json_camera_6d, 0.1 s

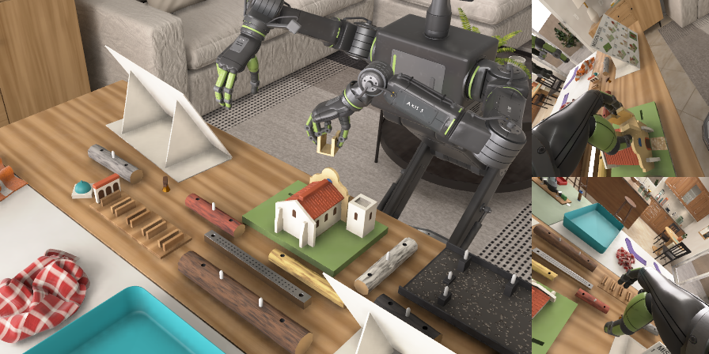R -60 -191 1477, -1 82 57, -69 41 -60, 77, tips 15 1 124, 24 93 125, 6 93 125, -10 40 66, -21 39 59. L 153 -90 1543, 0 82 57, 91 24 -34, 38, tips 15 -19 124, 24 -72 125, 6 -73 125, -10 -43 56, -22 -42 51. Base. Camera 1789, 0 -82 -57
{"right": {"position": [-0.060, -0.191, 1.477], "rotation": [0.724, 0.399, -0.563, -0.690, 0.411, -0.596], "gripper": 0.077, "thumb": [0.015, 0.001, 0.124], "index": [0.024, 0.093, 0.125], "middle": [0.006, 0.093, 0.125], "ring": [-0.010, 0.040, 0.066], "little": [-0.021, 0.039, 0.059]}, "left": {"position": [0.153, -0.090, 1.543], "rotation": [0.417, -0.523, 0.743, 0.909, 0.238, -0.343], "gripper": 0.038, "thumb": [0.015, -0.019, 0.124], "index": [0.024, -0.072, 0.125], "middle": [0.006, -0.073, 0.125], "ring": [-0.010, -0.043, 0.056], "little": [-0.022, -0.042, 0.051]}, "base": [0.000, 0.000, 0.000]}

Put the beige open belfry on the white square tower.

{"right": {"position": [-0.060, -0.191, 1.477], "rotation": [0.724, 0.399, -0.562, -0.690, 0.411, -0.596], "gripper": 0.077, "thumb": [0.015, 0.001, 0.124], "index": [0.024, 0.094, 0.125], "middle": [0.006, 0.094, 0.125], "ring": [-0.010, 0.040, 0.065], "little": [-0.021, 0.039, 0.060]}, "left": {"position": [0.187, -0.065, 1.508], "rotation": [0.532, -0.491, 0.690, 0.847, 0.296, -0.442], "gripper": 0.024, "thumb": [0.017, -0.043, 0.118], "index": [0.023, -0.060, 0.123], "middle": [0.006, -0.061, 0.121], "ring": [-0.010, -0.043, 0.056], "little": [-0.021, -0.041, 0.052]}, "base": [0.000, 0.000, 0.000]}
